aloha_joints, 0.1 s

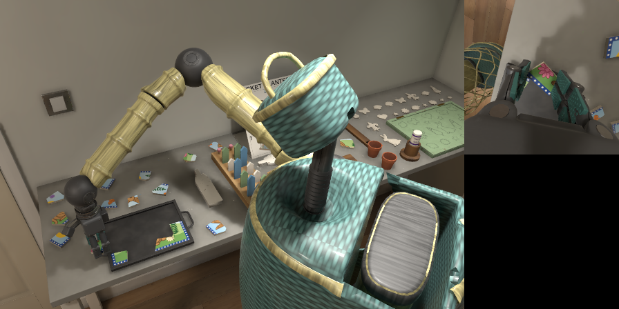R joints 114 13 59 103 109 62 17, 666 104 66, 0 0 -100, 88 -47 0, 51. Torso joints 638. Base. Camera -81 582 1057, 38 -68 -63, -87 -48 -1
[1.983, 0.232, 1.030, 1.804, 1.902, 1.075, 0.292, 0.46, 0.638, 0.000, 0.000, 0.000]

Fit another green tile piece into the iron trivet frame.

[2.044, 0.236, 0.977, 1.892, 1.917, 1.019, 0.714, 0.37, 0.638, 0.000, 0.000, 0.000]
